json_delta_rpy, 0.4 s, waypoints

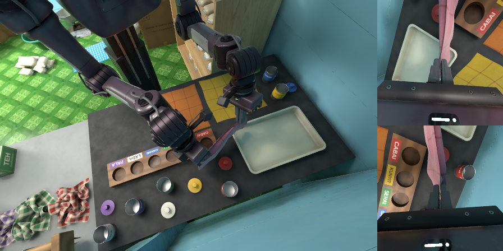R 519 -117 166, 28 17 -95, 96 0 28, 3. L 521 75 166, 28 -10 -96, -96 0 -28, 3. Base. Camera 621 -205 693, -36 23 -91, 68 73 -8

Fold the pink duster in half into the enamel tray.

{"right": {"position": {"x": 29.9, "y": 39.9, "z": -1.0}, "rotation": {"roll": 1.7, "pitch": -3.6, "yaw": -5.1}, "grip": 0.00}, "left": {"position": {"x": 47.8, "y": 40.0, "z": -0.9}, "rotation": {"roll": -0.2, "pitch": -3.4, "yaw": -5.5}, "grip": 0.00}, "base": {"forward": -0.1, "left": 0.1, "turn_left": 0.0}}
